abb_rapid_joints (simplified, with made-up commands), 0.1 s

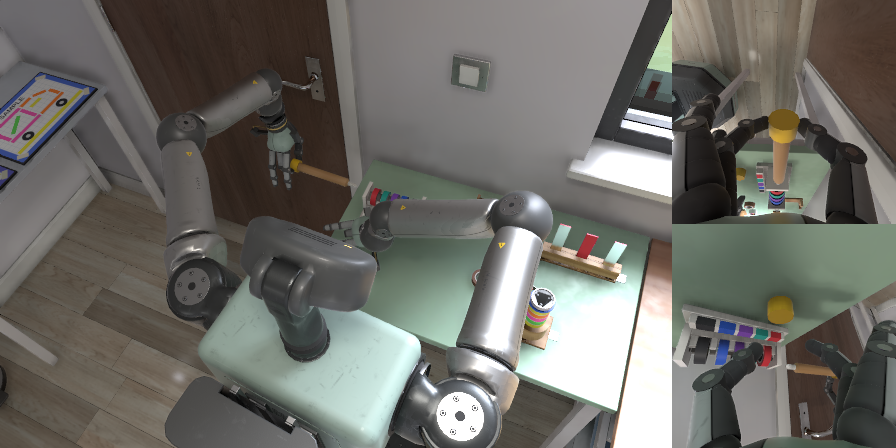R joints 100 -1 -117 103 -42 -30 58, 515 169 71, 47 40 -78, -64 77 1, 49, tips 0 -34 144, 23 99 132, 0 33 146, -23 102 129. L joints 106 47 -129 63 -66 30 -68, 617 452 84, 2 -15 -99, 100 6 2, 28, tips 0 23 144, 23 -78 145, 0 -23 145, -23 -78 145. Torso joints 658. Base. Camera -163 -256 1250, 45 35 -82, 49 -87 -10
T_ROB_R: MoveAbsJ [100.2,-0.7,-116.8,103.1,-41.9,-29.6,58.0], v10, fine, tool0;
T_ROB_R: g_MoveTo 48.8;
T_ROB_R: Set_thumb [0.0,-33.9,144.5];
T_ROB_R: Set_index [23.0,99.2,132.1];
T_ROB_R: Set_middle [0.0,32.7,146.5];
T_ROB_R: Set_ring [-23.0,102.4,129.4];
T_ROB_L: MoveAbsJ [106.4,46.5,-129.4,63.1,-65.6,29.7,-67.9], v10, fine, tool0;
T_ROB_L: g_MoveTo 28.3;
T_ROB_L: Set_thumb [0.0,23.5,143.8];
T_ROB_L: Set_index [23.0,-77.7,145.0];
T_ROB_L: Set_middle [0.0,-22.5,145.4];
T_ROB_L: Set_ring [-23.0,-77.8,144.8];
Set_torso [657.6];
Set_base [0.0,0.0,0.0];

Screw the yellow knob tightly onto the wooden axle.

T_ROB_R: MoveAbsJ [99.5,-0.8,-117.3,102.6,-41.2,-30.0,57.4], v30, fine, tool0;
T_ROB_R: g_MoveTo 49.3;
T_ROB_R: Set_thumb [0.0,-33.7,144.5];
T_ROB_R: Set_index [23.0,103.0,128.5];
T_ROB_R: Set_middle [0.0,32.5,146.5];
T_ROB_R: Set_ring [-23.0,102.4,129.5];
T_ROB_L: MoveAbsJ [105.3,46.6,-129.1,62.6,-64.8,30.0,-68.0], v50, fine, tool0;
T_ROB_L: g_MoveTo 13.7;
T_ROB_L: Set_thumb [0.0,-8.8,128.1];
T_ROB_L: Set_index [23.0,-77.3,145.2];
T_ROB_L: Set_middle [0.0,22.8,118.3];
T_ROB_L: Set_ring [-23.0,-77.5,145.0];
